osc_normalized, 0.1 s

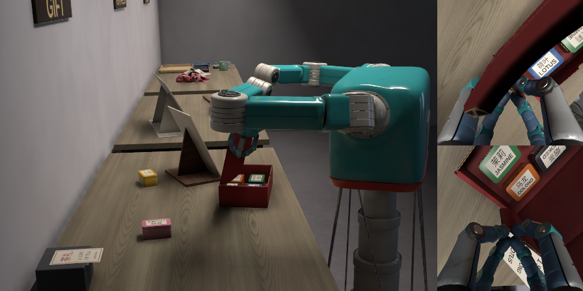R 468 -146 185, 26 19 -94, 94 17 30, 5, tips 0 -10 120, 13 0 121, 0 8 119, -6 0 118. L 420 88 180, 32 -8 -95, 16 -98 14, 9, tips 0 13 122, 10 0 121, 0 -9 121, -10 0 120. Base. Camera -160 1715 665, 36 -90 -26, -93 -36 -3

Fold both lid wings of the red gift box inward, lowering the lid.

[-0.042, -0.001, -0.029, 0.049, -0.085, -0.061, 1.00, 0.000, 0.000, 0.000, 0.000, 0.000, 0.000, 0.000, 0.000, 0.000, 0.000, 0.000, 0.000, -0.037, -0.015, -0.025, -0.012, -0.094, 0.053, 0.86, 0.000, 0.008, 0.007, 0.010, 0.000, 0.006, 0.000, 0.000, 0.000, -0.006, 0.000, 0.007, 0.000, 0.000, 0.000]
